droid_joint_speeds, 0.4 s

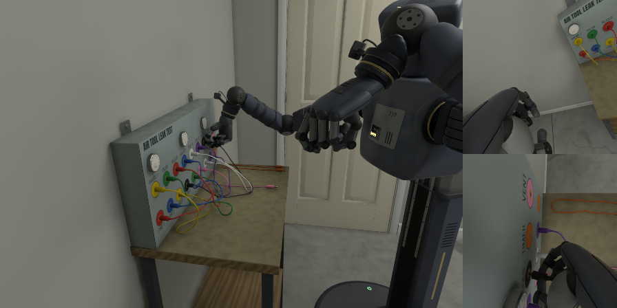R joints 49 44 -24 97 52 -99 171, 633 -327 1021, 80 36 -48, -33 -40 -85, 0, tips 15 37 105, 18 59 108, 7 46 62, -10 43 56, -22 42 51. L joints 94 68 -53 119 83 -101 46, 454 304 1189, 1 0 -100, -100 1 -1, 11, tips 18 -28 106, 17 -66 108, 6 -43 74, -10 -40 66, -22 -39 59. Torso joints 681. Base. Camera 682 734 1369, -13 -93 -35, -99 15 -5

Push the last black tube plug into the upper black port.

[0.04, -0.03, -0.01, -0.10, 0.01, 0.02, -0.07, 1.00, -0.001, 0.003, -0.002, 0.000, -0.002, -0.001, 0.000, 0.000, 0.000, 0.000, 0.000, 0.000, 0.000, 0.000, 0.000, 0.00, 0.00, 0.00, 0.00, 0.00, 0.01, -0.01, 0.89, 0.000, 0.000, 0.000, 0.000, 0.000, 0.000, 0.000, 0.000, 0.000, 0.000, 0.000, 0.000, 0.000, 0.000, 0.000, 0.000, 0.000, 0.000, 0.000]
